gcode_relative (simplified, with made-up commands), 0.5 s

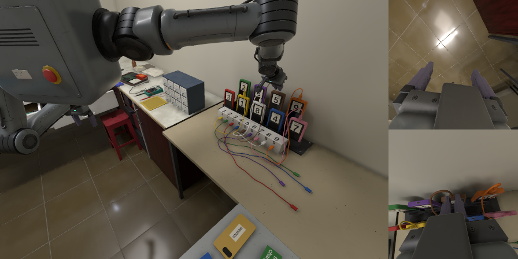R 439 -743 263, 53 -46 -71, -65 -76 1, 11. L 247 305 85, 0 0 -100, 0 -100 0, 94. Base. Camera -455 -502 672, 76 18 -62, 19 -98 -5

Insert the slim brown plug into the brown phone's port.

T1 G91 G1 X5.1 Y-4.1 Z-5.6 A0.2 B-0.2 C-0.4 S0.3
